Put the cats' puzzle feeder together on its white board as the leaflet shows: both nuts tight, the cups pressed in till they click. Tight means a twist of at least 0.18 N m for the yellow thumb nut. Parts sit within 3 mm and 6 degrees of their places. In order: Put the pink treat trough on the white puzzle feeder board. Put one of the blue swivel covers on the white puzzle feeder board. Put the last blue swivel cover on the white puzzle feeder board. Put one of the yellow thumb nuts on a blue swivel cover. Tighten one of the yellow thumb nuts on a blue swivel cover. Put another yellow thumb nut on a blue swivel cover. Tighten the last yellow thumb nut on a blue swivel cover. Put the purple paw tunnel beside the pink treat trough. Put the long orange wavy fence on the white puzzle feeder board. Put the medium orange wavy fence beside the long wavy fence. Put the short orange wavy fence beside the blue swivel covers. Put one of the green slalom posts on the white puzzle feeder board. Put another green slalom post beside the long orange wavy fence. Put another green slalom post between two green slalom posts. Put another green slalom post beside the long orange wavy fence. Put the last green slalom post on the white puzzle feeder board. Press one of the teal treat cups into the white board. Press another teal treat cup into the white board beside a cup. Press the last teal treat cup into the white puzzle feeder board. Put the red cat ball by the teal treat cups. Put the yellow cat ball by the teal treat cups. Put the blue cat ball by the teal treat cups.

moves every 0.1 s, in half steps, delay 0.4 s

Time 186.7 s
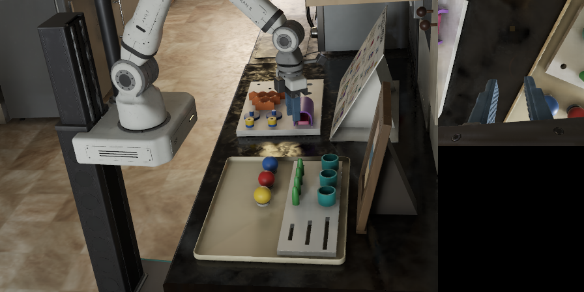C529 R528710649500600500533500406030e461596681

R500528414
R500532450500498500500
R501526482
R500514497
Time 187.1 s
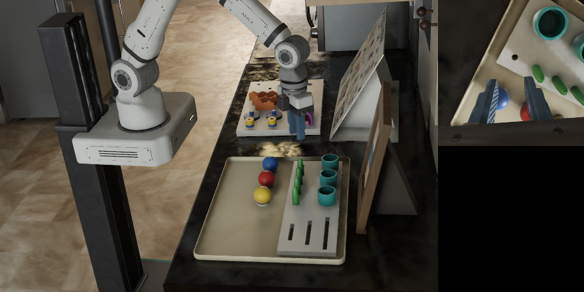C529 R529712629500600500541500409030e464600672

hold
hold
hold
R498508501
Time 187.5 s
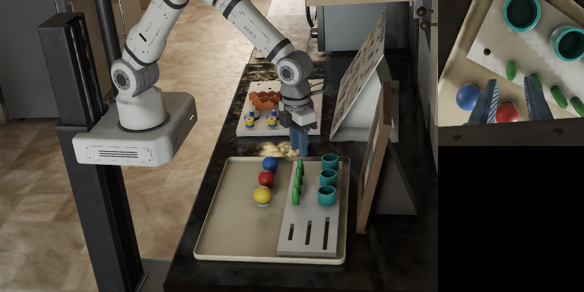C529 R529717620500600500542500409030e467606664

R498520501499500498500
R500534500
R500542500
R500546500
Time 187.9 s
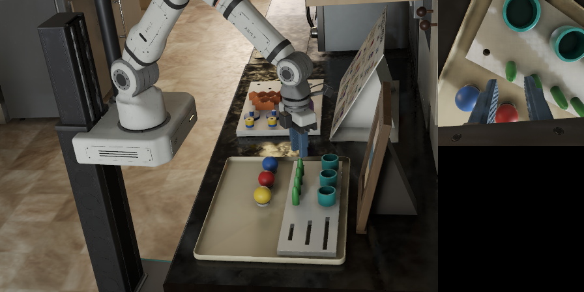C529 R529718620500600500542500409030e468606664

R500546500
R500538500
R500530500
hold
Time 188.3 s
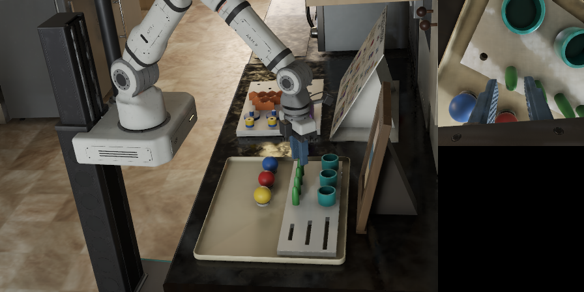C529 R529725620500600499542499409030e469608663

hold
R500500500
hold
hold
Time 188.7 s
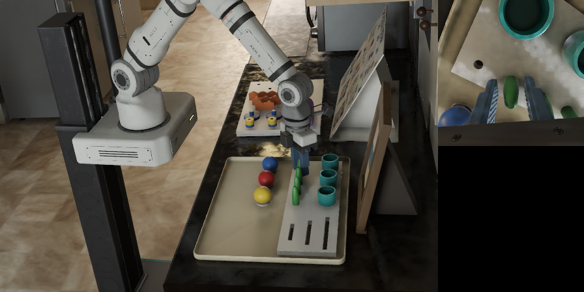C529 R529732619500600499542499409030e473611661

R498498501500500500470
hold
R500500500
hold
hold
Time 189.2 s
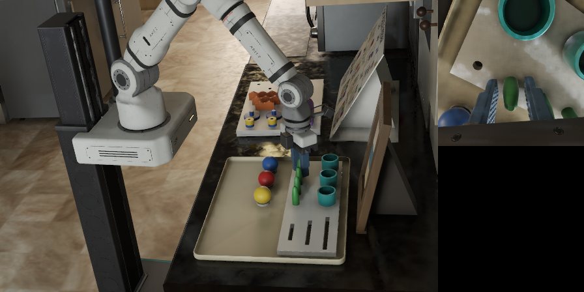C529 R529732619500600499542499409030e473612661

hold
hold
hold
R498492501
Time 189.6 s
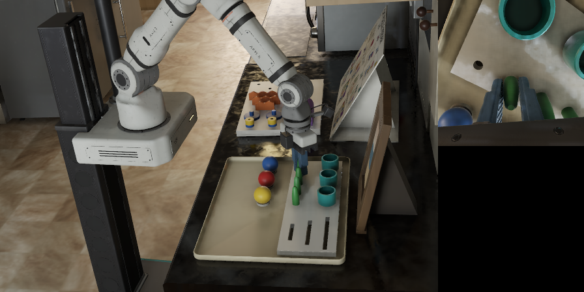C529 R529732619500600499542499409017e473612661

R500480500
R499456506
R500430513
R499418536500502500500
R498422567500504500500
R497442595500508500500
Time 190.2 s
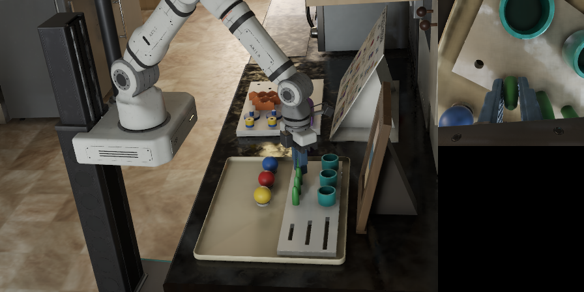C529 R529730620500600499542499409016e471610662

R496462611501512502500
R497482615501516502500
R496494618501518502500
R496500621500518500500
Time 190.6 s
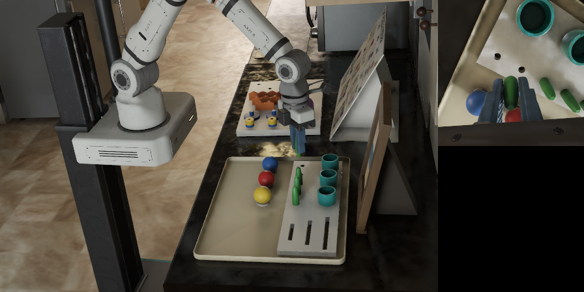C529 R529716626501600499541499409016e466603669

R496500621502518499500
R498500620502518499500
R496500618503518500500
R496500621501516502500
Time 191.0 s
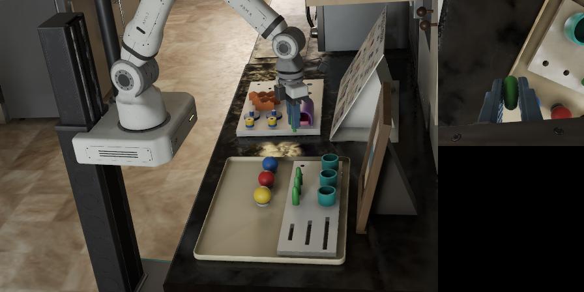C529 R528711653500600499530499404016e460595684

R496500621500516500500
R498500620502518499500
R498500620502518499500
R498500620503518500500
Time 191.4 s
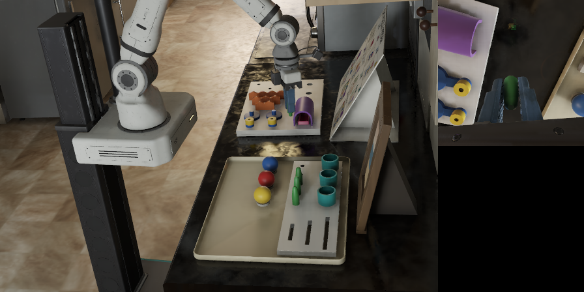C529 R527711674500600499519499402016e458593691

R496500621503516500500
R496502621503518500500
R498502620500518500500
R498508620500518500500
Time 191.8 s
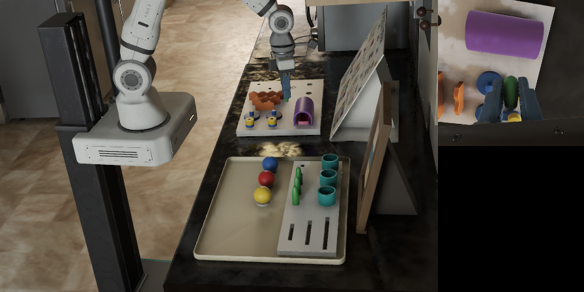C529 R526711698501600499507499400016e456592701

R496516618502516499500
R498534607503512500500
R499554588503508500500
R500562560
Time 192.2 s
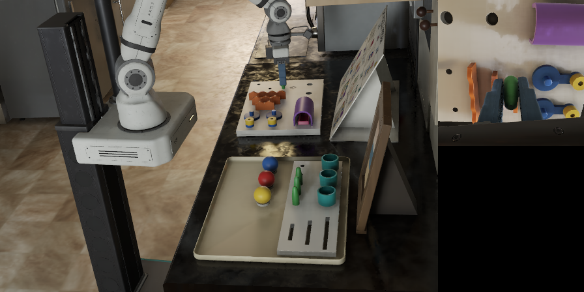C529 R526712725500600499493499400016e457593712

R499554528
R500534507
hold
hold
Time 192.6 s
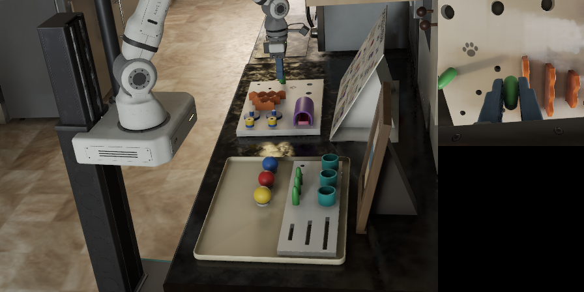C529 R525718744500600499485499401016e462596720

hold
R499500498
R499504498
R497508500498500501500
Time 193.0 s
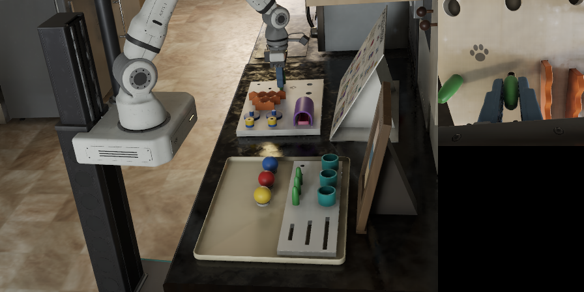C529 R525726748500600500485500401016e466599723

R498510501
R500510500
R500512500
R500512500
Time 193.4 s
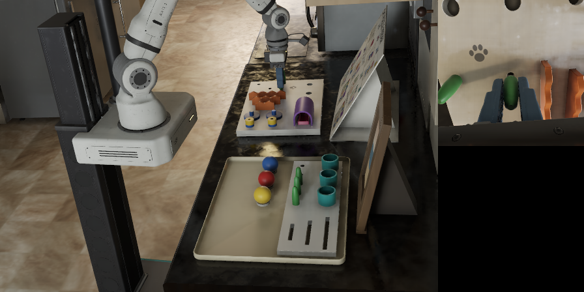C529 R525726747500600500485500401016e466599723

R500512500
R500512500
R499512498
hold
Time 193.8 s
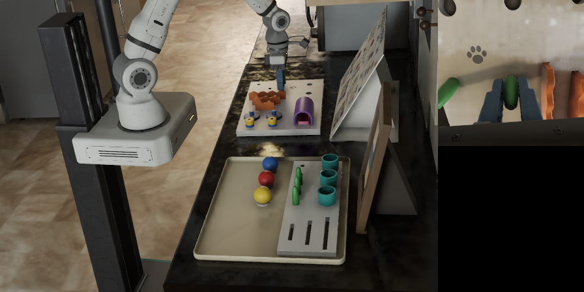C529 R525728748500600499485499401016e468600724

hold
R500502500500500500514
hold
hold
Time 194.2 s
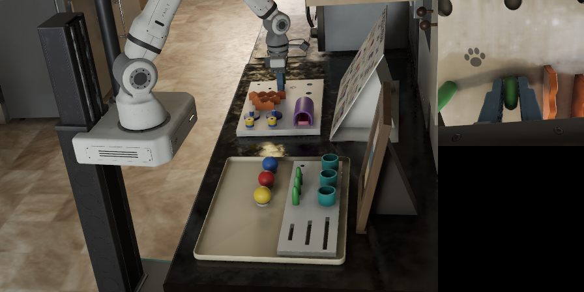C529 R525731748500600499485499401016e469602724

hold
R500498500
R500486500
R500466500
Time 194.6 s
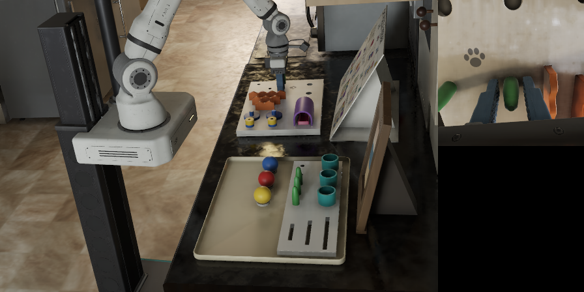C529 R525731748500600500485500401030e469602724

R500434500
R501410494
R499400476
R501408452500498500500
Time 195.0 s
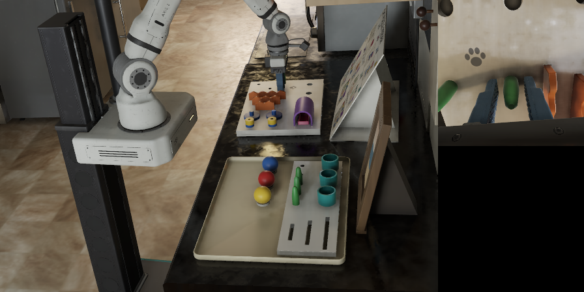C529 R525728748500600499485500401030e468600724

R501438422498494501500
R502472396498488501500
R501496382498486501500
R501502379500484500500
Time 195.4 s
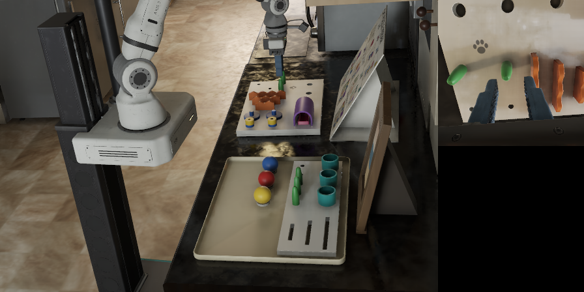C529 R525712745500600500485500401030e460595719

R501504379500484500500
R501506379500484500500
R501506379500484500500
R501506379498484501500
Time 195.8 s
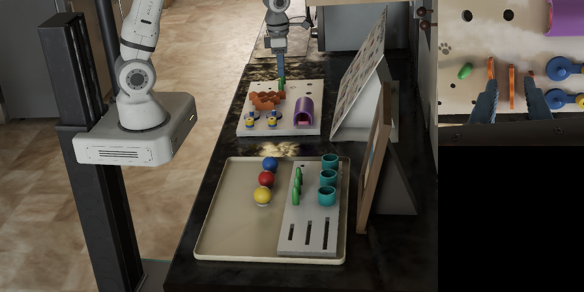C529 R525706724500600499493499400030e453591710

R501506379497484500500
R504506379497484500500
R503504378500484500500
R501506379500484500500
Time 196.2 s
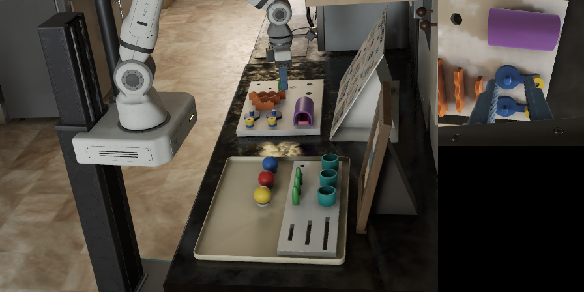C529 R525707699500600500504500400030e453590702

R501506379499484498500
R501506379497482500500
R503506378498482501500
R503508378498484501500
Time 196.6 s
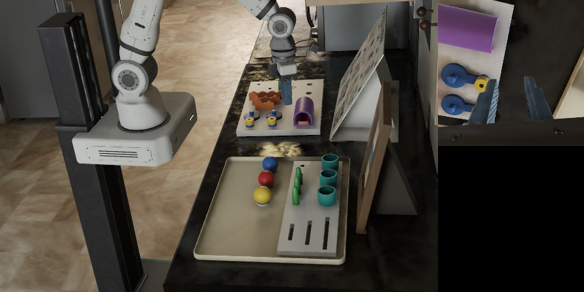C529 R526708672500600500517500401030e456592691

R503506378500484500500
R501506379499484498500
R502508380499484498500
R502512380497486500500
